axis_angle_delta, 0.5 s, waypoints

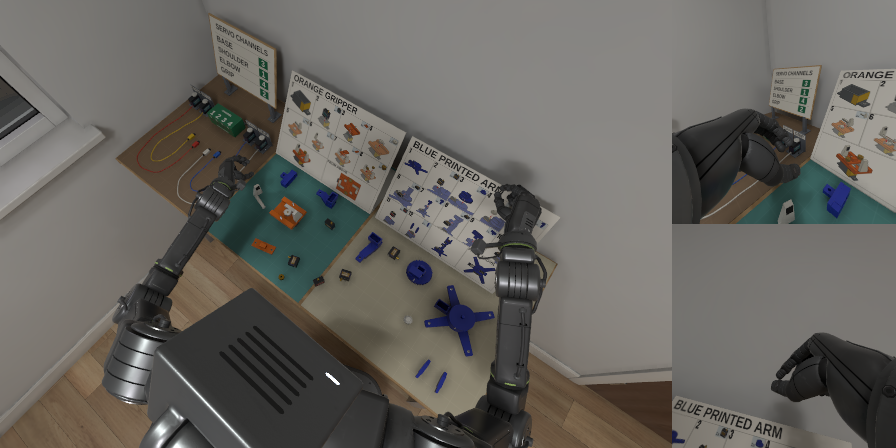R 585 -278 392, 76 37 -54, 65 -37 67, 0, tips 13 31 104, 13 47 105, 5 37 62, -8 33 55, -18 33 50. L 614 384 172, 63 -31 -71, -65 -71 -27, 24, tips 12 -21 104, 20 -58 105, 6 -58 105, -8 -34 55, -18 -33 50. Base. Camera 119 -85 1049, 40 16 -90, 30 -95 -4

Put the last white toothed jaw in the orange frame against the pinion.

right position: 0.0 0.0 0.0; gripper: 0.1; thumb: 0.0 0.0 0.0; index: 0.0 0.0 0.0; middle: 0.0 0.0 0.0; ring: 0.0 0.0 0.0; little: 0.0 0.0 0.0
left position: 1.2 1.2 -10.2; rotation: -0.98 0.03 0.20 20.2; thumb: 0.0 0.0 0.0; ring: 0.0 0.0 0.0; little: 0.0 0.0 -0.1
base: 0.0 0.0 0.0
